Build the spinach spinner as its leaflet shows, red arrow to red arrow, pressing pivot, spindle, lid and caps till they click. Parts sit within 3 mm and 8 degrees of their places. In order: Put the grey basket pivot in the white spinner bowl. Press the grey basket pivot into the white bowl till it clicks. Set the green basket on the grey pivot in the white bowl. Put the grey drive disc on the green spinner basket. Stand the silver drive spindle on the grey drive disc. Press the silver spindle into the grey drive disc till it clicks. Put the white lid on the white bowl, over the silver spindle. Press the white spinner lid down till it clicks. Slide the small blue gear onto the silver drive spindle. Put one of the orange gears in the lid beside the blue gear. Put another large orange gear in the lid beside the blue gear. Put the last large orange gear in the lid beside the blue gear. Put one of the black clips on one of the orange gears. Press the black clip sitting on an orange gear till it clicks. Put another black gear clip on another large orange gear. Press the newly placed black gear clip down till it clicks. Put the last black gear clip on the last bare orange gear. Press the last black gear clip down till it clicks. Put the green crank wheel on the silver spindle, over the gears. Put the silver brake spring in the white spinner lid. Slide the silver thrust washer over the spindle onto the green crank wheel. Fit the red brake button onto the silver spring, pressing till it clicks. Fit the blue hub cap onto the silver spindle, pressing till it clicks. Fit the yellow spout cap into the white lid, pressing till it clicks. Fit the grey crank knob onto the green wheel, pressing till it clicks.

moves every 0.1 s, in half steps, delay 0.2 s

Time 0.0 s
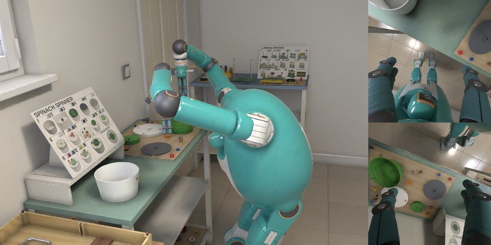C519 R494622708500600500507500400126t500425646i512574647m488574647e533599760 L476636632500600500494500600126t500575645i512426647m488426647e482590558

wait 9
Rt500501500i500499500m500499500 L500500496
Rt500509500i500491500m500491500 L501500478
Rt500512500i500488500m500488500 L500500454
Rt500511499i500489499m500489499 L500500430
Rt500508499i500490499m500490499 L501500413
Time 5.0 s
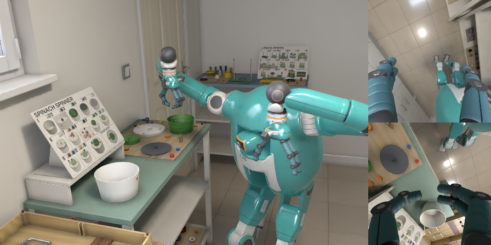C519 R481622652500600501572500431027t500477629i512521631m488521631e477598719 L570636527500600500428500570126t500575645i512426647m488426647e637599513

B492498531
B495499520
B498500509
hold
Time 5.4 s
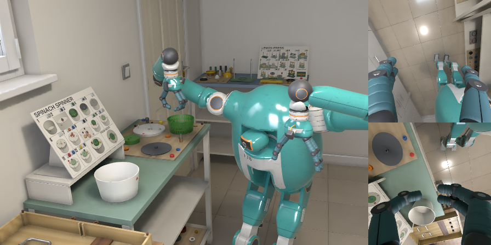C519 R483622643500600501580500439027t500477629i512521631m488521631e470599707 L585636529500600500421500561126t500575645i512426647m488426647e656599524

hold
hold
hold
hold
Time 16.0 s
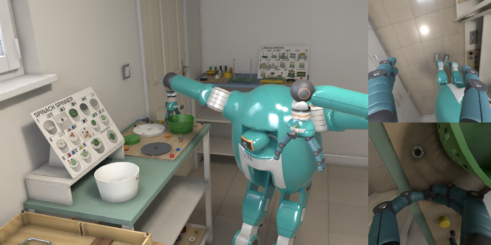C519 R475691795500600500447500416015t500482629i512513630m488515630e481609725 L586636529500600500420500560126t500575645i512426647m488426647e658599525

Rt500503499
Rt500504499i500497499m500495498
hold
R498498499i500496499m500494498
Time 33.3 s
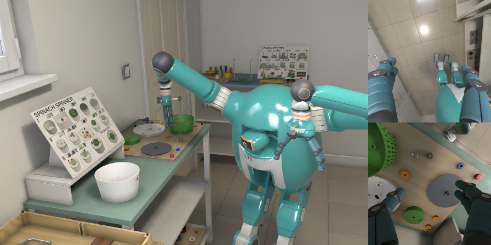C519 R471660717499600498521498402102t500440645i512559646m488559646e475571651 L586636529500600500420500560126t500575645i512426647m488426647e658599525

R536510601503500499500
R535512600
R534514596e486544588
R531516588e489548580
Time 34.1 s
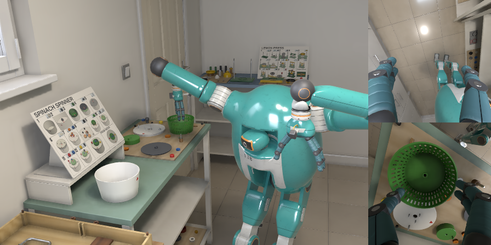C519 R485665759500600499521499402102t500440645i512559646m488559646e469583691 L586636529500600500420500560126t500575645i512426647m488426647e658599525

hold
hold
hold
R501516503
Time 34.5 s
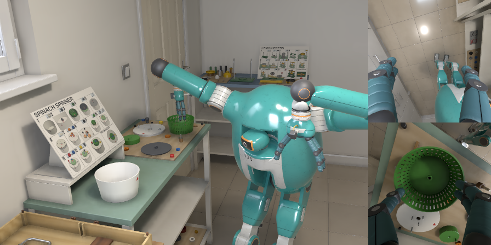C519 R486666763500600500521500402102t500440645i512559646m488559646e470585695 L586636529500600500420500560126t500575645i512426647m488426647e658599525

R503532503
R504536502
R502530501t500496500i500504500m500503500
R500518500t500489500i500511500m500511500
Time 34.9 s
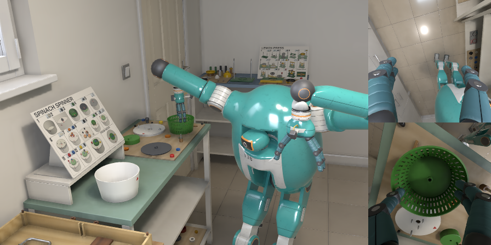C519 R487671763500600500520500402102t500440645i512559646m488559646e470586696 L586636529500600500420500560126t500575645i512426647m488426647e658599525

Rt500491500
Rt500494500
Rt500493499i500507499m500506499
Rt500492498m500507498
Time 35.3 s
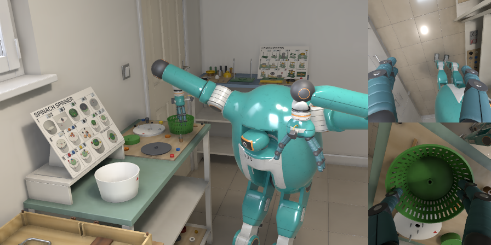C519 R487674763500600500520500402113t500435647i512565648m488565648e470587697 L586636529500600500420500560126t500575645i512426647m488426647e658599525

Rt500491497i500509498m500508498
Rt500490496i500510497m500509497
Rt500489496i500511497m500510497
Rt500487496i500511496m500511496
Rt500486496i500512496m500512496
Rt500486495i500513495m500513496
Ri500515495m500514495
Ri500516494m500515495
Ri500516494m500516494
Rt500485495i500517493m500516494
Ri500517493m500516494
Ri500518492m500517493
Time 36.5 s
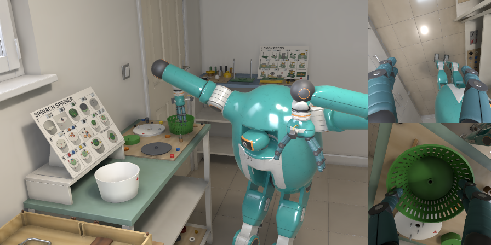C519 R487674763500600500520500402113t500436647i512566648m488566648e470587697 L586636529500600500420500560126t500575645i512426647m488426647e658599525

Rt500484494
R499500497i500519492m500518492
R499486493t500483494i500519492m500518492
R493470486t500482494m500518492
R484456467t500481494i500518493
R472450444
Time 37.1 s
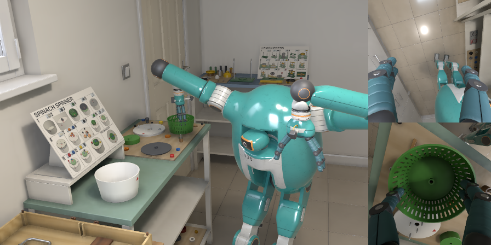C519 R487673762500600500521500402114t500438647i512569647m488569647e470586696 L586636529500600500420500560126t500575645i512426647m488426647e658599525

R463452425i500517493
R459456414t500479493
R457462409t500478493
R455464408
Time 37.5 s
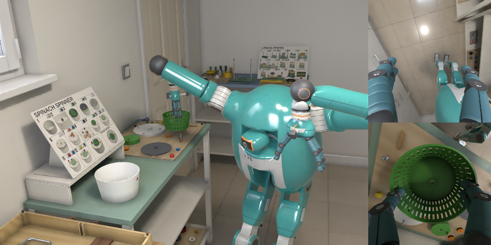C519 R480662749500600500521500402114t500440647i512570647m488570646e469579683 L586636529500600500420501560126t500575645i512426647m488426647e658599525

R455466408499500502500t500477492
R455468408
R453468407t500476492m500515494
R452468409
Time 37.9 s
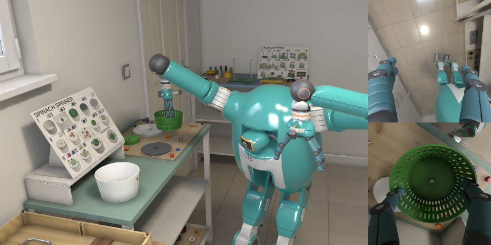C519 R472655731500600500521500402114t500440647i512570647m488570646e471574660 L586636529500600500420501560126t500575645i512426647m488426647e658599525

R452470409t500476491
R453472407497500501500t500475491i500516492
R451474407
R451474408t500475491e538506434
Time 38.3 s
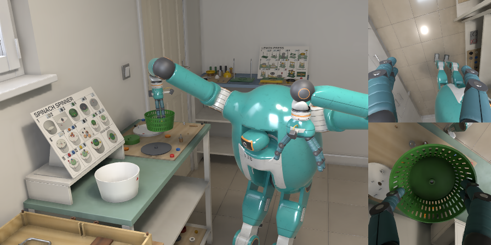C519 R462648711500600500520500402114t500439647i512570647m488570647e477575640 L586636529500600500420501560126t500575645i512426647m488426647e658599525

R451474407
R453476407499500502500t500475491
R454480406
R453484403t500475491m500517493
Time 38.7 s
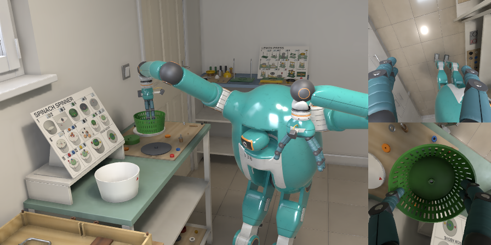C519 R452642690501600500520500402114t500439647i512569646m488569647e484577624 L586636529500600500420500560126t500575645i512426647m488426647e658599525

R456488402i500518493
R458492401497500501500t500474491
R461496400t500474490m500517492e524518469
R465502400i500518492e524516471
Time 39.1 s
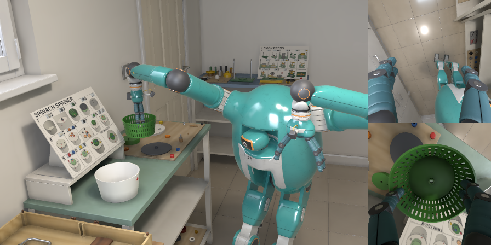C519 R442639669501600501520500402114t500438647i512569646m488569647e491583613 L586636529500600500420500560126t500575645i512426647m488426647e658599525

R469504397t500474490
R471506396i500519491m500518492
R473508397m500519492
R474512395497500501500i500520491
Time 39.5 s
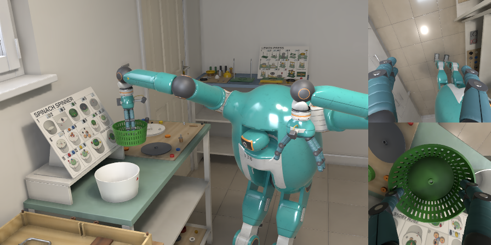C519 R434639643501600500520500402114t500438647i512568647m488568647e496588606 L586636529500600500420500560126t500575645i512426647m488426647e658599525

R476512396t500474490m500519491
R476512396
R476512396i500521491m500520491e500512496
R475516397497498501500e496514498
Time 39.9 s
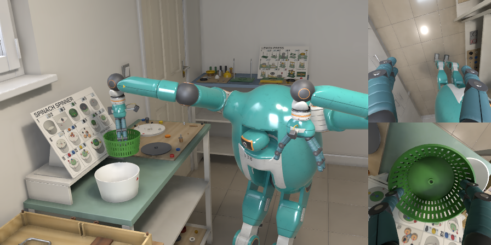C519 R429642623501600500520500402114t500438647i512568647m488568647e499594602 L586636529500600500420500560126t500575645i512426647m488426647e658599525

R477520398
R478530405497500501500t500473490m500520491
R483542434i500521490
R490554467i500522490m500521491
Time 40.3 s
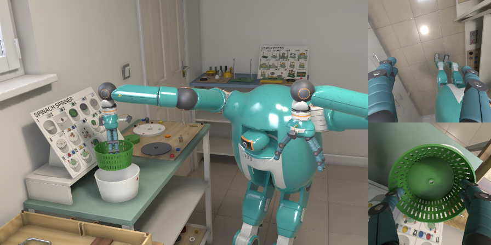C519 R424646598501600500521500402114t500438647i512569647m488569647e497598601 L586636529500600500420500560126t500575645i512426647m488426647e658599525

R496560489
R497564497
R498562499
R497552501t500473489m500522490
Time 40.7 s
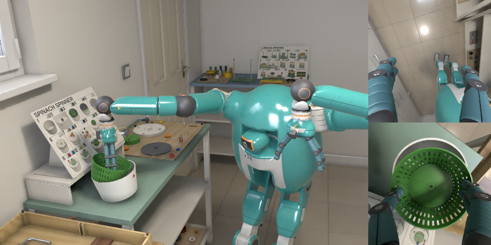C519 R422658591500600500520499402115t500437647i512570647m488568647e495605600 L586636529500600500420500560126t500575645i512426647m488426647e658599525

R497532501
Rm500523489
Rt500472489
hold
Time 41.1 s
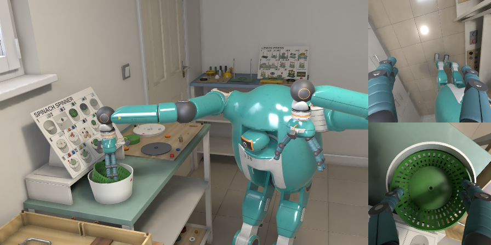C519 R422667591500600499520499402115t500437647i512571647m488568647e495610599 L586636529500600500420500560126t500575645i512426647m488426647e658599525

Rm500524489
R500502500501502498500
R498502499502504495500i500520490m500525488
R498500499501510492500
R496498500500516489500t500471488
